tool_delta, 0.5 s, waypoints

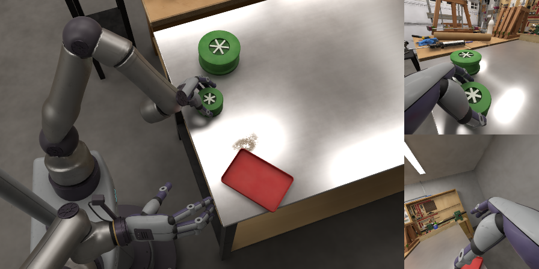R -56 924 275, 62 34 71, 77 -41 -48, 106, tips 16 -12 136, 28 115 137, 6 116 138, -18 116 134. L -3 1180 676, 61 80 1, -4 4 -100, 84, tips 17 0 137, 27 -103 138, 5 -99 138, -16 -93 134. Camera 1222, -2 91 42, 100 2 0

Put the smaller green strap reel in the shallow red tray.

L501500499500500500480t502452493i498528499m500513498r501505500
